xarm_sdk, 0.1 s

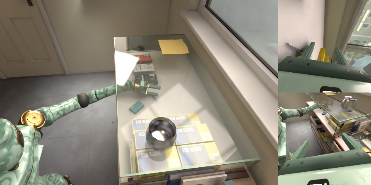R 421 -203 971, 44 81 -40, 90 -35 28, 110. L 871 463 813, 97 -22 -13, 9 -17 98, 65. Camera 653 -276 1606, 9 68 -73, 99 -12 1
right.set_servo_cartesian([421.2, -202.6, 970.8, 145.6, -60.9, 99.7])
right.set_gripper_position(850)
left.set_servo_cartesian([870.7, 462.5, 813.4, 97.3, -8.3, 76.0])
left.set_gripper_position(502)

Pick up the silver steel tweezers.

right.set_servo_cartesian([421.7, -202.3, 970.6, 145.7, -60.8, 99.6])
left.set_servo_cartesian([850.2, 479.5, 809.5, 98.0, -8.5, 78.2])
left.set_gripper_position(509)
